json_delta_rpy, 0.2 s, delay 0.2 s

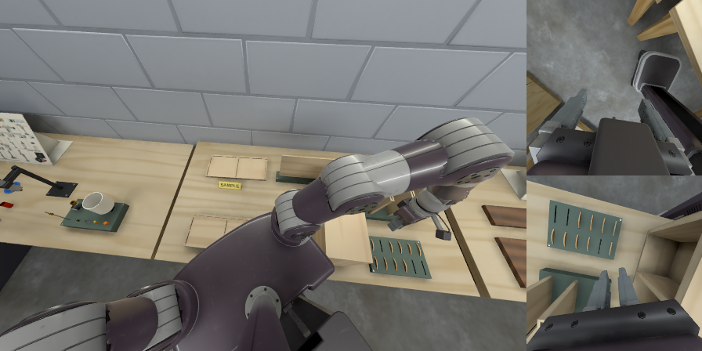R -147 -530 996, -12 13 -98, 30 95 9, 19. L 102 462 987, 0 0 -100, 1 -100 0, 94. Base. Head -34 60. Camera -7 -38 1645, 41 -28 -87, -57 -82 0

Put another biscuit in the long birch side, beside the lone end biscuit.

{"right": {"position": {"x": -30.1, "y": -15.5, "z": -48.1}, "rotation": {"roll": -0.6, "pitch": 2.4, "yaw": -8.0}}, "left": {"position": {"x": -0.3, "y": -0.3, "z": 0.2}}}
